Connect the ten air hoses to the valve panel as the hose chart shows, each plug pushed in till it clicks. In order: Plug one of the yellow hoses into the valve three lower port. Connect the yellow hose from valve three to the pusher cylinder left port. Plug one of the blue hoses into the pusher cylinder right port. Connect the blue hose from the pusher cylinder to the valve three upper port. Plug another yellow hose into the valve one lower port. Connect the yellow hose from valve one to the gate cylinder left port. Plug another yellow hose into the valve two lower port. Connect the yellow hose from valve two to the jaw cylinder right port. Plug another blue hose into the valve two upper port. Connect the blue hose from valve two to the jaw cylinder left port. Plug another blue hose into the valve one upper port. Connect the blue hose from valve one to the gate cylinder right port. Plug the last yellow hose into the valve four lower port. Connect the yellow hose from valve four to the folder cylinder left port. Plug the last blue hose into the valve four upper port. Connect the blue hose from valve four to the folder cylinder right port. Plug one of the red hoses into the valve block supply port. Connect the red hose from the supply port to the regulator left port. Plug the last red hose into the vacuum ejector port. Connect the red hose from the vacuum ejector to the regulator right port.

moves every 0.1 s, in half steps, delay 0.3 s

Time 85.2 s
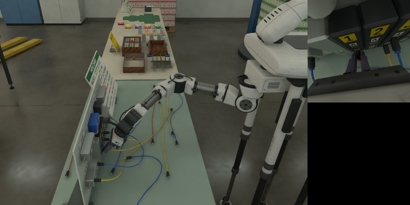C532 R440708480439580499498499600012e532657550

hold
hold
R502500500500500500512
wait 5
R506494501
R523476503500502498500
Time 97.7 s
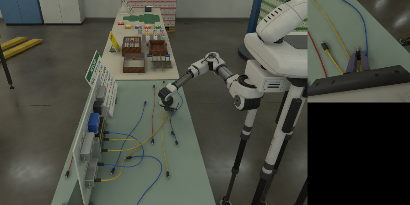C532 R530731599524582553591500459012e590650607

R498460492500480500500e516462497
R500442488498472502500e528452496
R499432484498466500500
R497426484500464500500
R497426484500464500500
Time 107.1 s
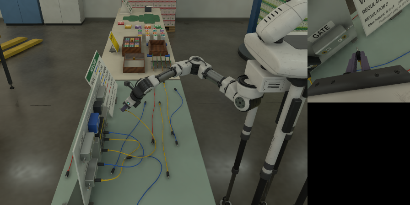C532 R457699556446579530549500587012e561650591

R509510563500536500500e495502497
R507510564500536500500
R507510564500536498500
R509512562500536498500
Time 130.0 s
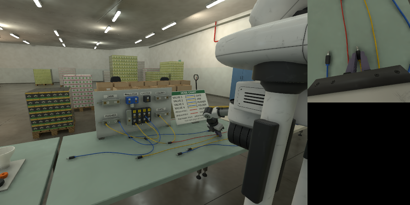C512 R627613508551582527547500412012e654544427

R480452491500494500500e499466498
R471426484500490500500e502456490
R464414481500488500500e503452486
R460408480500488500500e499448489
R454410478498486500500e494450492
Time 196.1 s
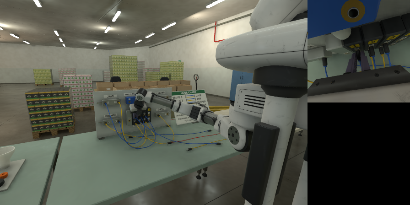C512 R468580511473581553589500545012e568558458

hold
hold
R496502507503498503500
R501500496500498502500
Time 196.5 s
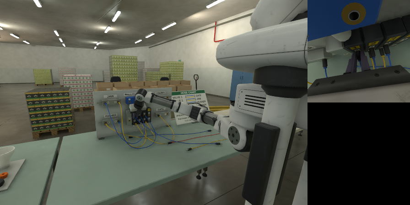C512 R468580511473580553589499545012e567558458

R501500494
hold
hold
hold
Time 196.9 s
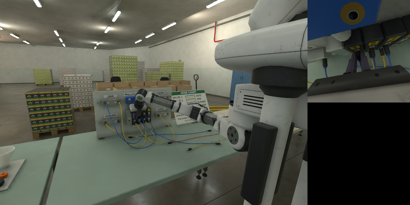C512 R468580511472580553589500546012e568559458

R500500500500500500500
hold
hold
hold
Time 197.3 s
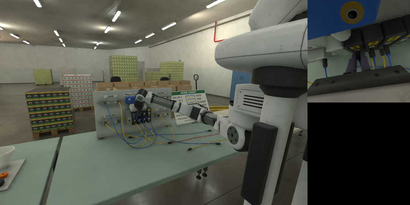C512 R468580511472580553589500546012e568559458

R500500498500500500515
hold
hold
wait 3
R502498499
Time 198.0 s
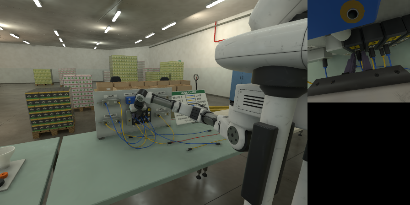C512 R468580511472580554589500546027e568559458

R512482486498502500500
R523462473498506500500
R546456466500516500500
R568460468500528500500
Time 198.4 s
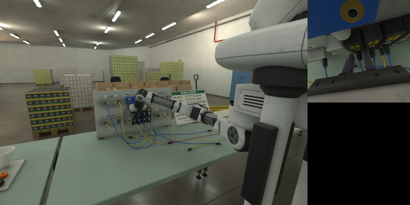C512 R469579510473580553589500545027e569558459

R581476475500536500500e538488505
R583490480499538498500e540492504
R587502481499538498500e547486503
R592508478498538500500
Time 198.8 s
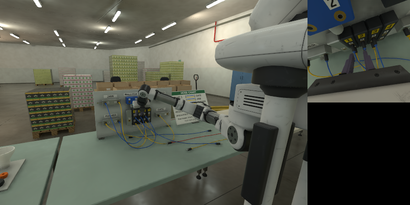C512 R480571503480580556595501532027e577556460

R597510477498538500500
R597514475498538500500
R597518475499538498500
R599518475500538498500
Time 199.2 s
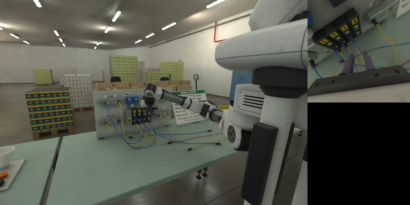C512 R499572499497581559600501504027e587556460

R599518473498540500500
R599516473498540500500e592324478
R599518473499538498500e580250452
R611520470498542500500e566342451
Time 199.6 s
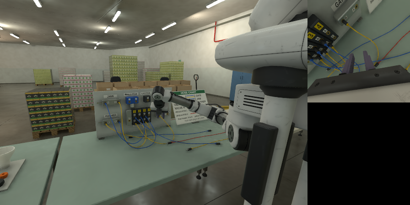C512 R523576492516581557596501472027e600556459

R611520468496544501500e563450462
R602516472496540501500e560492474
R598516473498538500500e553476468
R598516473500538500500e550468463
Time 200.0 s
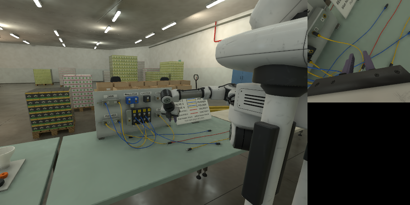C512 R545580486531581550584501446027e616524451

R598516471498538500500e556486465
R596516470498538500500e560502466
R596518472500538500500e559506463
R595520474500538500500e557508461
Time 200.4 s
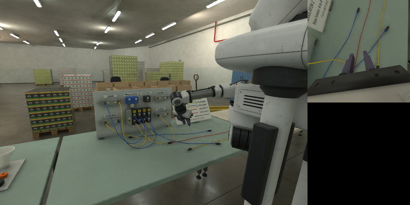C512 R564583481542581540568501427027e628520443

R593530482498538500500e557514463
R589546489498536500500e551526468
R580562502500534500500e539532477
R571574512500530500500e528538486
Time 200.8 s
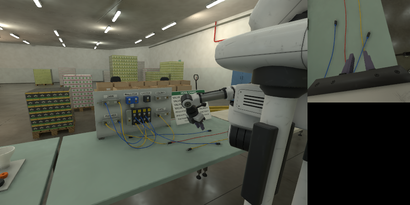C512 R585587475551582526545501410027e641523435

R553568517498524500500e517536496
R537554516500518500500
R518532509
R505510503500502500500
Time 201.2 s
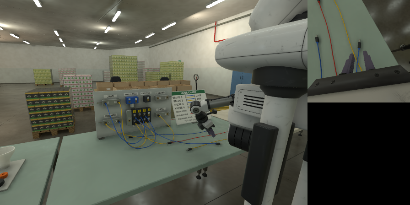C512 R602602476556582512521500402027e648530432

hold
hold
R500500500
hold
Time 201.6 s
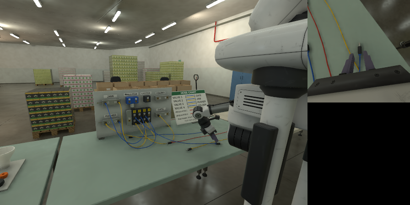C512 R606607478557582509515500401027e648533432

R508504500
R523514500
R529526499500498500500
R523536500
R512532501
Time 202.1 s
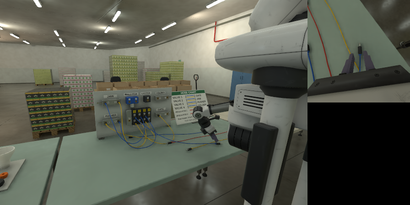C512 R607608478557582509515500401027e649534430

R504516501
R502506499
hold
hold
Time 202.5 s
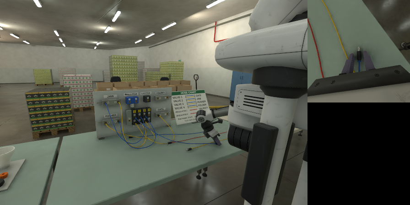C512 R611614478557582509516500401027e651536429

R502504500500500500472
R502502500
hold
hold
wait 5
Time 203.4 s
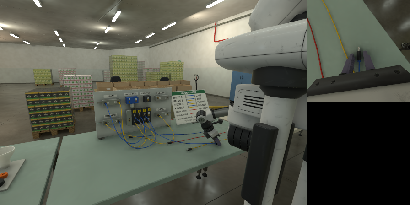C512 R611614478557582510516500401027e651536429

R498482500500492500500e501480494
R496460499500480500500e506464483
R492438498500470500500e509452473
R490426498500466500500e513448464
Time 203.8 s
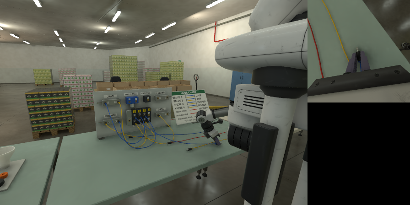C512 R612613478557582510517500401012e652535429

R490420500500464500500e515446458
R490422500500462500500e516450452
R487426503500462500500e511456455
R479434509500464500500e517488467
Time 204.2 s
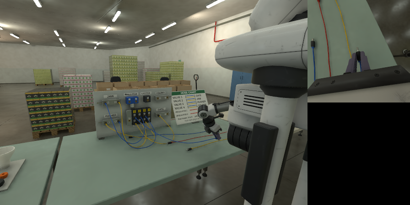C512 R610599477553582523539500408012e654524421

R470446519500464500500e518518486
R464460528500462500500
R455474538500462500500
R445484546502462500500
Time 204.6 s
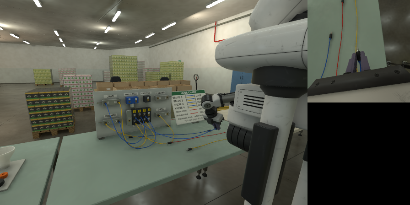C512 R604583479543582538566500425012e658520414

R441490553502462500500e483504529
R439494555500462500500e477502533
R437496554500462500500e479510534
R437496554502462500500e479514534
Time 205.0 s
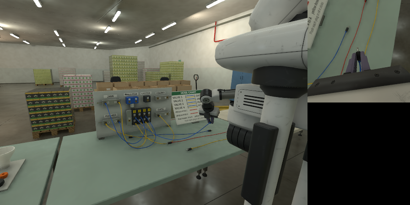C512 R593578489530582549585500448012e655522419

R437496554502462500500e480514532
R437494554501462502500e478514532
R437494554500462502500
R437496554500462500500
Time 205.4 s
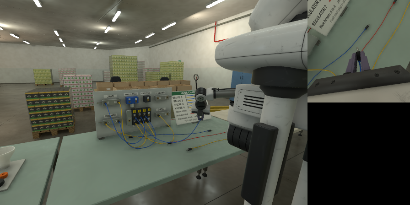C512 R581577499518581555596499470012e650524426

R437496554502462500500
R437496552501462502500e471516532
R437496552501462502500e469514532
R437496554502462500500e465518534
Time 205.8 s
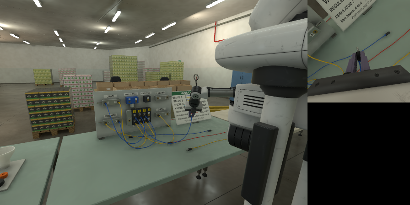C512 R566576513499581558600500503012e644528434

R433498553500462500500e460524537
R432500551500464500500e453526540
R426514549500470500500e447526540
R426530547500478502500e440528541
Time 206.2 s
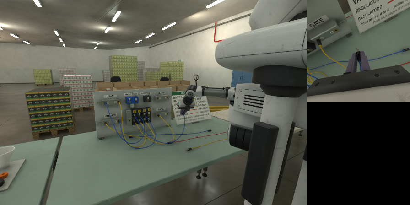C512 R553575523484581556596500528012e636532442

R444540542
R467542535502498500500
R486526521
hold
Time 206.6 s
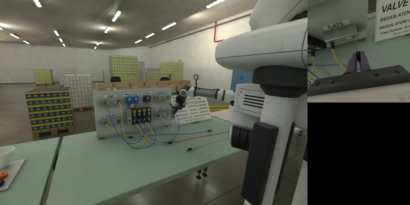C512 R538579534473581551589500546012e624538450

R500500500500500500500
hold
hold
R500498508
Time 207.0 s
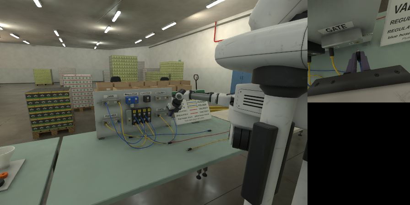C512 R535583538473581552589500547012e622540452

R498498518
R492500523
R490500522
R493500513
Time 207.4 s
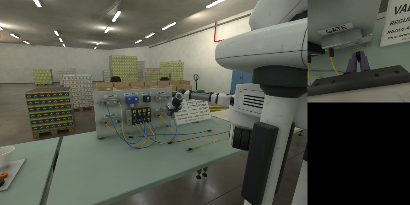C512 R535583540473581552588500547012e620541452

hold
hold
R493500511501500502500
R489502518503502503500
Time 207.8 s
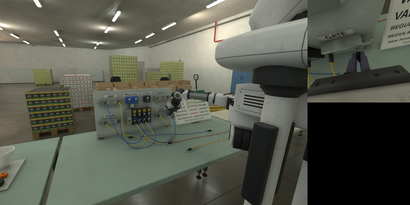C512 R534583543473581552589500546012e617541454

R488502522
R488502522506500501500e486498505
R488502524507500504500
R489502518507500504500
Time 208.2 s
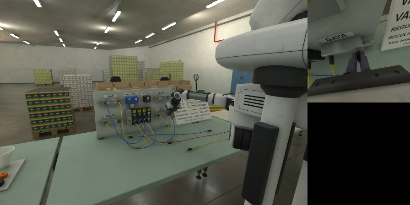C512 R533583544473581552589500546012e616542454

R489502520
R489502520507500504500
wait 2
R496502507503500503500
R500502498502500500500
R501500496
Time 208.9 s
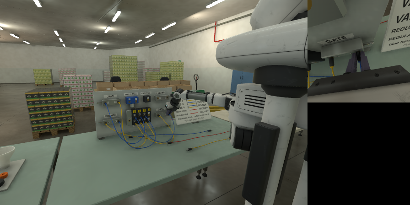C512 R532583545473580553589500546012e615541454

R501500496
hold
hold
R500500500500500500500
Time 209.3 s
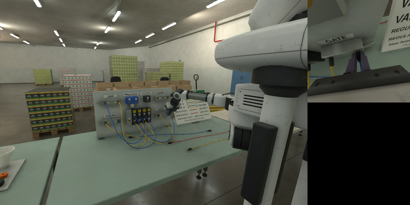C512 R532583545473580554589500546012e616541454

hold
hold
hold
R500500498500500500512
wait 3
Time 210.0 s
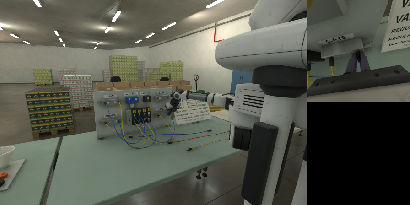C512 R532583545473580554589500546012e616541454

R503492495
R511474480498498500500
R518460461498492500500
R524456444500480500500
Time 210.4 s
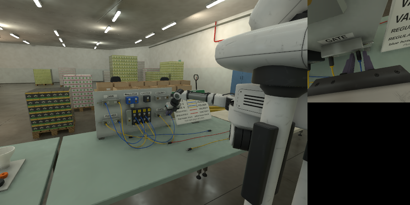C512 R533582544472580554589500546024e617541454

R524464438500470502500e562490468
R522482436498464501500
R520498435498462500500
R521508433500462500500
